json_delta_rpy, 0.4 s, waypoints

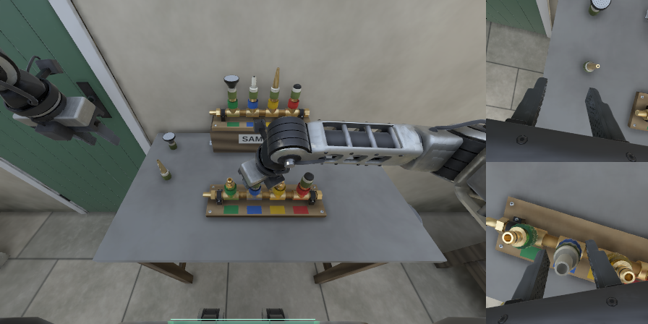R 380 -34 120, 30 17 -94, 50 -87 0, 45. L 426 340 223, 34 0 -94, 0 -100 0, 48. Base. Head 0 49. Camera 118 0 495, 66 0 -75, 0 -100 0

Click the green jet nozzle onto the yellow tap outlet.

{"right": {"position": {"x": -2.6, "y": -2.3, "z": 7.7}, "rotation": {"roll": -0.2, "pitch": 0.2, "yaw": 0.0}, "grip": 0.49}, "left": {"position": {"x": 0.9, "y": -4.0, "z": -6.0}}, "base": {"forward": 0.0, "left": -0.1, "turn_left": 0.0}, "head": {"pan": -0.1, "tilt": -0.1}}
